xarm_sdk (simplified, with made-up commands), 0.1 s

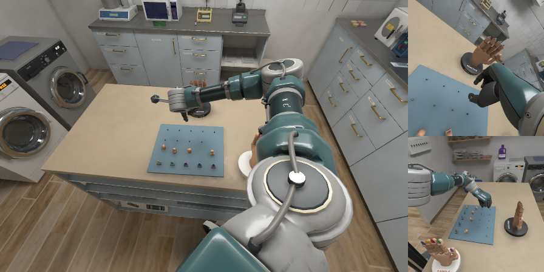R 533 -405 150, 1 -3 -100, 52 -85 3, 14, tips 15 26 125, 15 67 125, 7 44 74, -10 40 66, -21 39 60. Base. Camera 104 -60 717, 41 -44 -80, -73 -68 0
arm.set_servo_cartesian([533.0, -405.3, 150.1, 178.0, 0.4, 31.3])
arm.set_gripper_position(125)
arm.move_thumb(15.3, 26.3, 124.6)
arm.move_index(15.3, 67.4, 125.2)
arm.move_middle(6.5, 43.6, 73.9)
arm.move_ring(-10.2, 40.3, 66.0)
arm.move_little(-21.2, 38.8, 59.7)
base.move(0.0, 0.0, 0.0)

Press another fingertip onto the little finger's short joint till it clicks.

arm.set_servo_cartesian([519.2, -342.6, 120.4, 178.5, 0.9, 29.3])
arm.set_gripper_position(120)
arm.move_thumb(15.5, 26.3, 124.7)
arm.move_index(15.1, 67.2, 124.5)
arm.move_middle(5.7, 43.5, 73.7)
arm.move_ring(-10.3, 40.3, 65.9)
arm.move_little(-20.8, 38.8, 59.9)
